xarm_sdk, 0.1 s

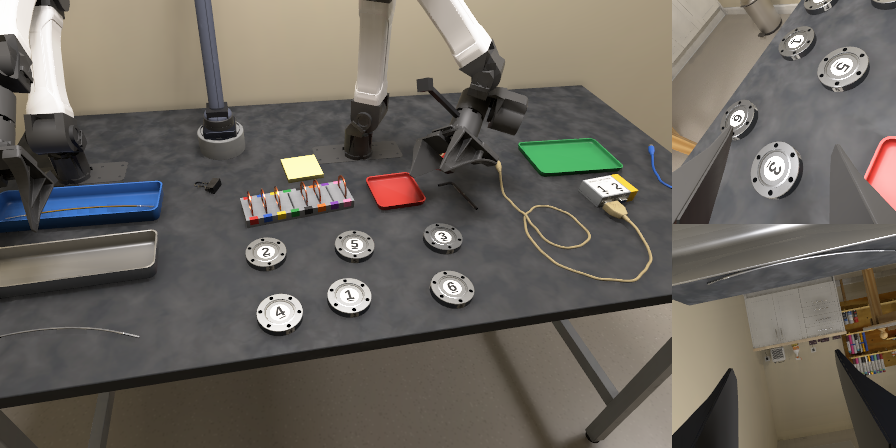R 353 -295 938, 88 4 -47, -4 100 1, 72. L 297 365 934, 71 -52 -47, -69 -39 -61, 72. Camera 908 60 1393, -72 17 -67, 20 98 4
right.set_servo_cartesian([352.6, -294.9, 937.9, 178.7, 61.9, -178.6])
right.set_gripper_position(816)
left.set_servo_cartesian([297.5, 365.4, 934.2, -127.2, -39.6, -100.4])
left.set_gripper_position(816)

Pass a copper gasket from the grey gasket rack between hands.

right.set_servo_cartesian([344.2, -272.1, 937.8, 181.5, 59.4, -169.1])
left.set_servo_cartesian([298.2, 351.6, 947.9, -127.6, -34.6, -106.1])
